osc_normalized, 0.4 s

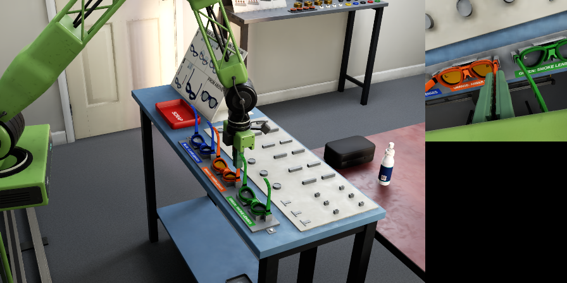R 730 -108 925, 1 0 -100, 19 -98 0, 4. Base. Camera 355 -1293 1705, 21 85 -49, 97 -24 1

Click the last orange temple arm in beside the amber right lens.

[0.000, 0.000, 0.009, 0.000, 0.000, 0.000, 0.62, 0.000, 0.000, 0.000]
